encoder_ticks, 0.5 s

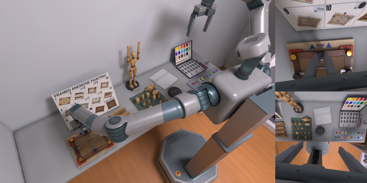R joints 138 18 -93 94 -43 99 -102, 442 -22 601, 0 0 -100, 0 -100 0, 128. L joints 40 87 -64 67 98 -66 -11, 390 815 52, 0 0 -100, 20 -98 0, 23. Torso joints 690. Base. Camera -229 780 1132, 56 -33 -76, -46 -89 5
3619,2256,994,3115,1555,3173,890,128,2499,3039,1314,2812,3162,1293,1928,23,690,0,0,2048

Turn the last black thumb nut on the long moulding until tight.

3619,2256,994,3114,1555,3173,890,128,2474,3038,1340,2810,3164,1294,1083,0,690,0,0,2048
